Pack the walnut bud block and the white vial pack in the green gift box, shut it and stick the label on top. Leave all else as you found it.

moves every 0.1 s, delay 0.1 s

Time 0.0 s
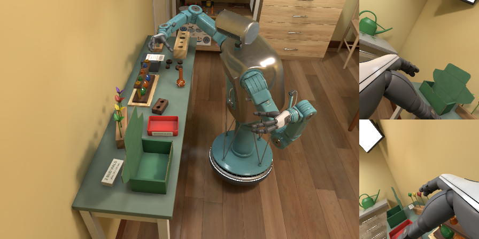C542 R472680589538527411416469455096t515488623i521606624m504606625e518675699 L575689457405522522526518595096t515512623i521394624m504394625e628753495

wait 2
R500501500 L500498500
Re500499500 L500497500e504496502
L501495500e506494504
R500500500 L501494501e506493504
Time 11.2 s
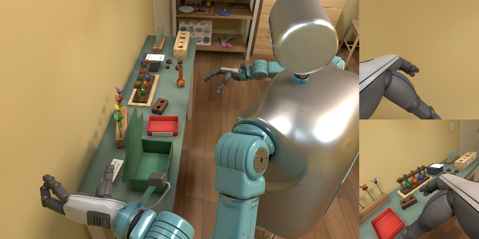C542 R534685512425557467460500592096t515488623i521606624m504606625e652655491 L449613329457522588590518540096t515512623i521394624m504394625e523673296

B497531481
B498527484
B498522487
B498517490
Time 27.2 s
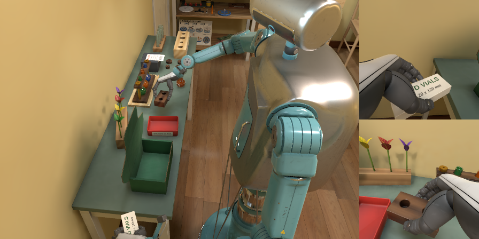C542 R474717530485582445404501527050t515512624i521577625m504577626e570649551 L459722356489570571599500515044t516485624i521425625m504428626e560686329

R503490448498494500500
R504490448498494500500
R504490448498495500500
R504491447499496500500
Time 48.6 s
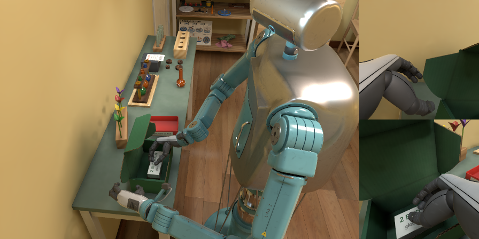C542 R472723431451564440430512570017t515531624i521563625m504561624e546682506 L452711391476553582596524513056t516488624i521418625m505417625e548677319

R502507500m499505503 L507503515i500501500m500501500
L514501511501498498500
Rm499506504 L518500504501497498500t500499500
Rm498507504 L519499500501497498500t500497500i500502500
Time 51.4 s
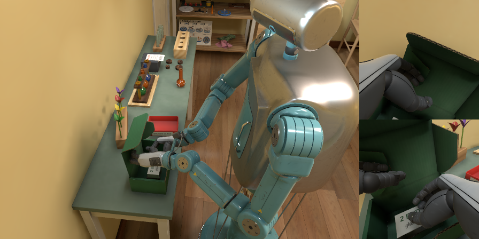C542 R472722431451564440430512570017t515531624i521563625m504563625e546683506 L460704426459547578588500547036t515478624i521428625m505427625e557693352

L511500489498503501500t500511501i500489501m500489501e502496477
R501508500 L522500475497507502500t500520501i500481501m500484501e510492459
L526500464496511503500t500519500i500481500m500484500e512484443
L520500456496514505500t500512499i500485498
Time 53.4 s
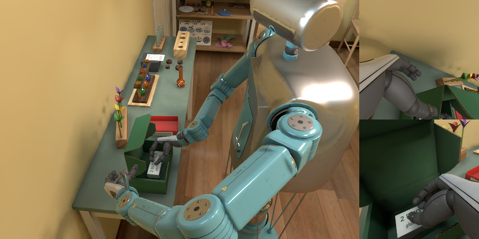C542 R472722431451564440430512570018t515531624i521563625m504563625e546682505 L451691394515527595586449501074t515498624i521408626m504408625e513627312

L500487522493490485500e481453528
L501489521494491487500
L503493519495492489500
L502496513497495493500
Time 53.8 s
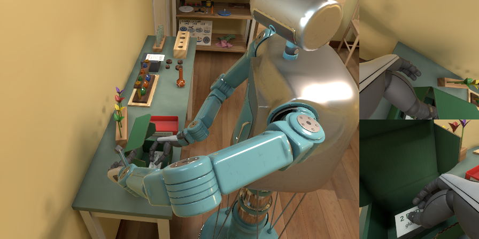C542 R472722431451564440430512570018t515531624i521563625m504563626e546682506 L451686401508532594574435515074t515498624i521408626m504408625e505609322

Rm498512504
hold
L499501500
hold
hold
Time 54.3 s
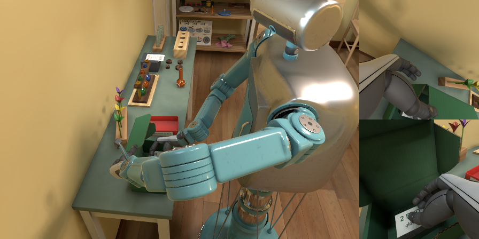C542 R472722431451564440430512570018t515531624i521563625m504563626e546682506 L451685405506534594569431520074t515498624i521408626m504408625e503604327

L499502511
L500503522
L501504531
Re501501500 L502505534t500498500i500502500m500502500e492517511
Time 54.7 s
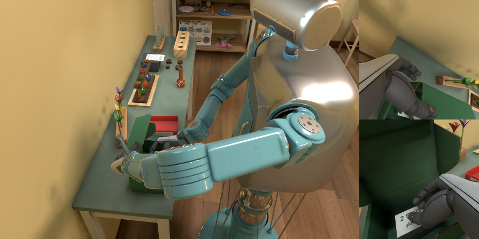C542 R472722431451564440430512570018t515531624i521563625m504563626e546682506 L452685411506534594569431520074t515498624i521408626m504408625e502606329

L503505527498501503500t500496500m500501500e496524502
L504505515496502507500t500491500i500504500m500503500e502529490
L503504505496503510500t500497500i500504500m500504500e506530485
L503504501495503511500t500496500i500503500m500502500e507527486
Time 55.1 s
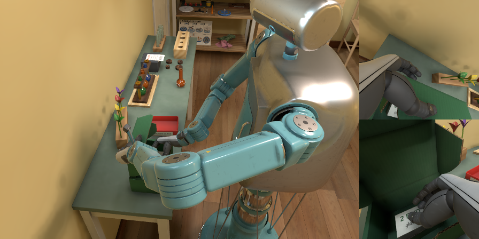C542 R472722431451564440430512570018t515531624i521563625m504564625e546683506 L453687420506538592574436521067t516493624i521411625m505411625e500615330

L503504501494503512500t500491500i500506500m500504500e508527487
L504504501494503513500t500489500i500506500m500504500e508527489
L504505500493504514500t500485499i500509500m500506500e508527492
R501507501 L504505500493504516500i500507500m500506500e508524493
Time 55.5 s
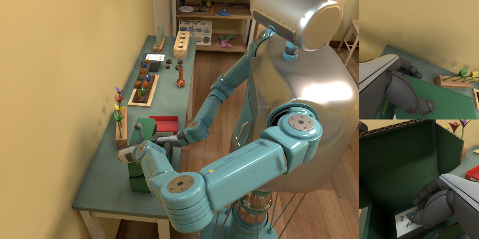C542 R472722431451564440430512570018t515531624i521563625m504564626e546683506 L455689421504546589584450522057t517488624i521417626m505414625e503626324

R504500501 L503505500493503515500t499487498i500508499m500507499e507520495
R510490501m498511503 L503505500494504514500e505515497
R520480505 L504505499494505514500t498487498i500508499m500509499e505511497
R529474509m500496498 L505505499495505514500t498489498i500507499m500509499
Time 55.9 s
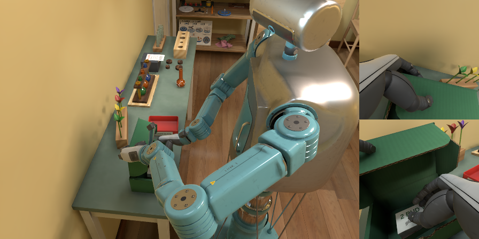C542 R474720431452564440430513570022t515531624i521563625m503573629e547682507 L456691420498555583594472521040t518478624i521426625m505420625e506634322

R534476517500498502500m501491497 L507505498496507514500t498489498i500507499
R535480526500495504500m502490497 L509506497498509514500t499489498i500506499m500507499
R533485534500493505500 L510506496499510515500t499494499i500503500
R530490539501493506500t500497500i500503500m501500499e528476549 L512507496500511515500t499497500i500501500m500503500
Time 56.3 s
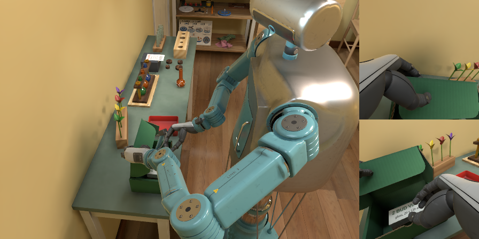C542 R488710438452563439427511568019t515530624i521563625m503566626e554680518 L459692420494559580599493513028t518471623i521431624m505426625e509639320

R527497541504495507500e528474544 L513508496500511515500t499500500i499500500m500499500
R524503542506497507500 L514509496499511516500i500501500m500499500
R519506544509499507500 L514510496499511516500t499501500i500501500m500499500
R514507547511500507500 L514510496499511515500t498500500e526528492
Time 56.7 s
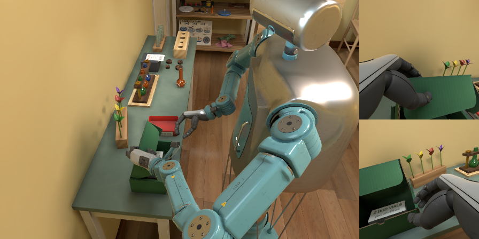C542 R501709458450562439422498562023t515528624i521566625m504566625e566670537 L464695418492559580598520495029t520472623i521430625m505426625e516647316

R511507548512500507500 L514511496499511515500t498500500i500501500m500499500
R509506548512501507500 L515513496499511516500t497500499i500501499e537537497
R508504546511501506500 L515514496499511516500i500502499e546545503
R507503544511501505500 L514515496499510515500t496500499m500499500e555552513
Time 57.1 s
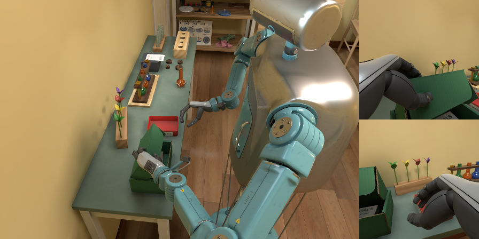C542 R504711477444566449423482561023t515528624i521566625m504566625e576658547 L469698417491558581590539482031t520473623i521428625m505426625e528660313

R505502535509500504500 L514517496500507516500e563556528
R504501524507500503500 L514520495501504516500t496500500m500499500e566553539
R502501514504501502500 L515522495503502515500t495501500i499503499
L516525496503501514500t496500500i499504499m500501500
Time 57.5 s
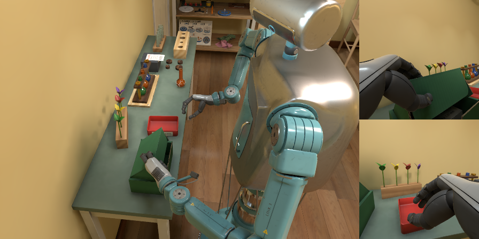C542 R507712493440568459425468558023t515528624i521566625m504566625e580649552 L476705415485556582575560472034t519475623i522427625m505424625e552681323

R499500501 L514520499504498506500t496503500i499500499m500498500
R499500500500500500500 L511513501503495496500t497500500i500503499m500501500
L509508502502493489500t497507500i500496500m500496500
L508506502502493485500t498505501i500498501m500501500
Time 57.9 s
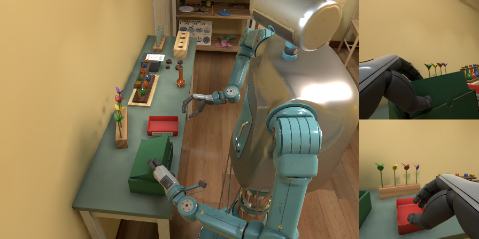C542 R507712494439568459425468558023t515528624i521566625m504566625e580648552 L481712414479552583574564479038t515477623i521427624m505422625e567689335

L507505503502492483500t500510501i500491501m500495500
L506504504502492483500t501507501m499497500
L505503504502492483500m499497499
L503503503501492483500
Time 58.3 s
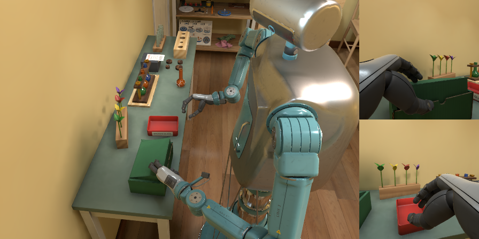C542 R507712494439568459425467558023t515528624i521566625m504566625e580648552 L483714416482554582589545490054t515487624i521419625m504416625e565685327

L502504502501492483500
L502505501501492483500t500501500
L502506502501492483500m499503501
L501507502501492484500
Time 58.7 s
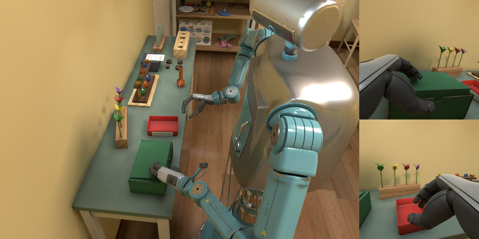C542 R507712494439568459425468558023t515528624i521566625m504566625e580648552 L484716416485556582598522503057t515488625i521418625m504414625e553678318

L501508502501494488500m500504501
L500507501500497493500m500504500
L500499499500498496500
L500489496m499503500
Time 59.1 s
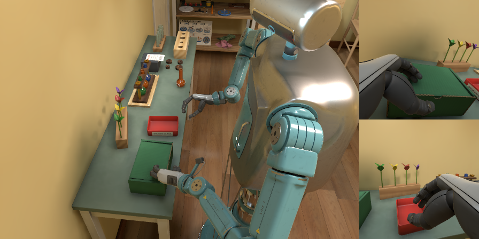C542 R507712494439568459425468558023t515528624i521566625m504566625e580648552 L485718417487557581599507511056t515489625i521418625m505416626e548677318

L498481486e493482483
L497479473m500500499
L496482462500501500500m500499500
L495484455
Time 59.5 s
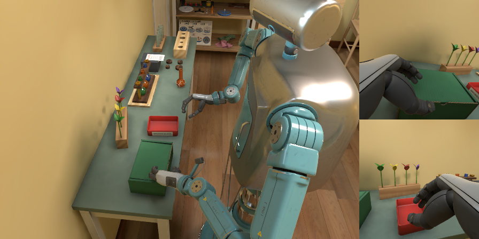C542 R507712494439568459425468558023t515528624i521566625m504566625e580648552 L484712411487557581599506511055t515489625i521418625m504419625e547670312

L494484452
L494484452
L494485453
L494486454
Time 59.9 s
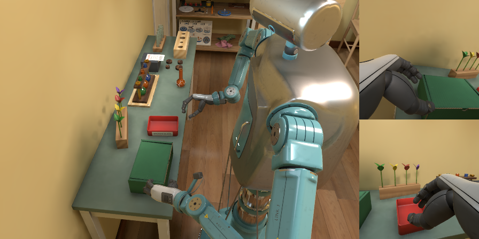C542 R507712494439568459425468558023t515528624i521566625m504566625e580648552 L482704388488557581599506511056t515489625i521418625m504418625e552655299

L495488461
L497491471
L499495484
hold
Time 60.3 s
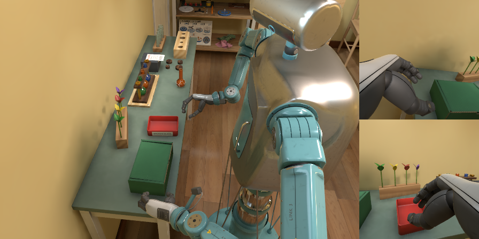C542 R507712494439568459425468558023t515528624i521566625m504566625e580648552 L480699373488557581599506511056t515489625i521418625m504418625e558644293

L499500499
hold
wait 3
R501500500
hold
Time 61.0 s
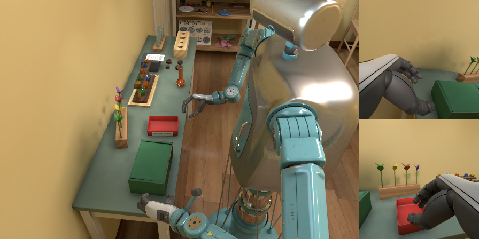C542 R507712494439568459425468558023t515528624i521566625m504566625e580648552 L480699372488557581599506511056t515489625i521418625m504418625e559644292

hold
hold
B500499500
B500493503
R500500500 B500484507
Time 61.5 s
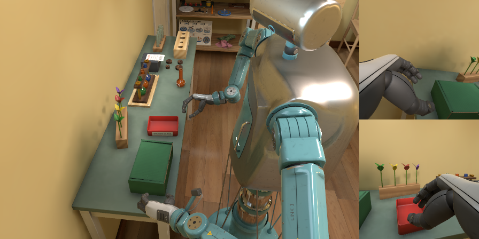C542 R507712494439568459425468558023t515528624i521566625m504566625e580648553 L480699372488557581599506511056t515489625i521418625m504418625e559644292

B501473512
B502463516
B502455520
B502448523
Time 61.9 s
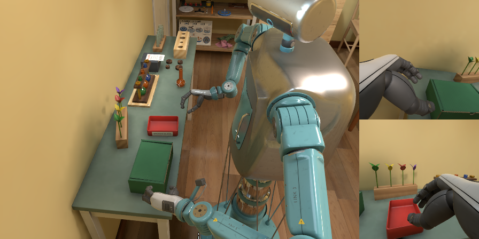C542 R505712504441568457423467555023t515528624i521566625m504566625e576648563 L483699382484557581599506515056t515489625i521418625m504418625e564644303

B502442525
B503438527
B503436528
B503436528
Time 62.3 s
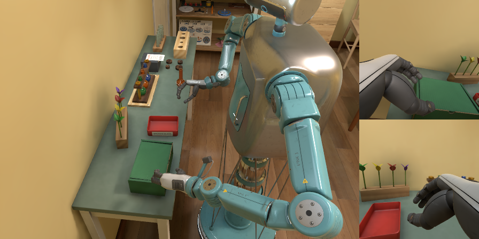C542 R500712524445568452419468548023t515528624i521566625m504566625e567648588 L488699400478557579597506523056t515489625i521418625m504418625e574644327

B503437528
B503439527
B503443525
B503448522
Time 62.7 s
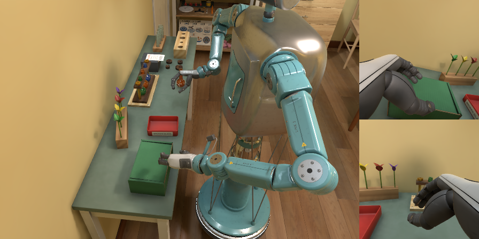C542 R492712545449568448415468541023t515528624i521566625m504566625e553648615 L492699421471557577595506531056t515489625i521418625m504418625e584644355

B502456519
B501464516
B501473512
B500483508
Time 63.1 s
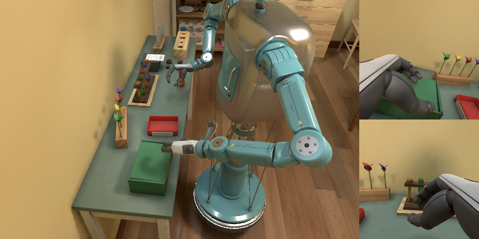C542 R486712559452568445413468536023t515528624i521566625m504566625e542648633 L493699434467557575593506537056t515489625i521418625m504418625e589644376

hold
hold
hold
hold
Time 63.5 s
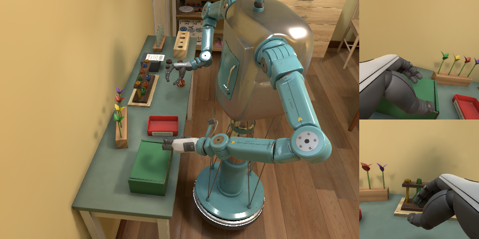C542 R486712560452568444412467535023t515528624i521566625m504566625e540648637 L493699436466557575593506538056t515489625i521418625m504418625e590644380

hold
hold
hold
R496497509502500502500
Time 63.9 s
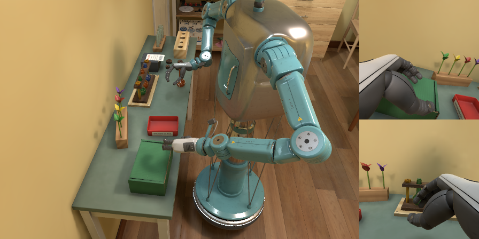C542 R485712560452568444412468535023t515528624i521566625m504566625e540648637 L493699436466557575593506537056t515489625i521418625m504418625e590644380

R491495521503500504500
R487493533505500507500
R485491542507500509500
R485492547508500510500
